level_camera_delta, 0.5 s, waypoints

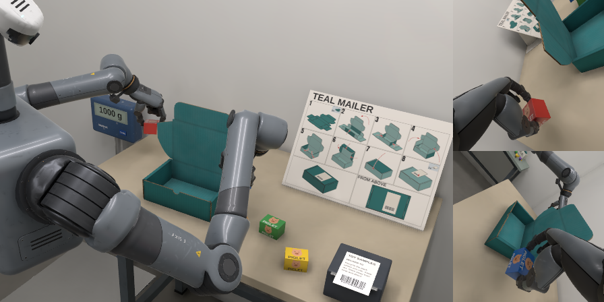R 67 676 1108, 18 95 24, -76 -2 65, 32, tips 16 13 123, 26 78 125, 6 45 63, -14 43 56. L -208 678 1425, -3 96 27, -99 1 -14, 23, tips 16 -19 124, 26 -72 125, 6 -45 63, -14 -43 56. Base. Camera 801, 2 48 88, 100 -5 0

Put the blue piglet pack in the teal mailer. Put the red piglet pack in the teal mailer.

R410517558500487500485t501509500i499492499m500500500r500499500 L448500398485537502485t502491498i499510498m500500500r500501501 B500500500
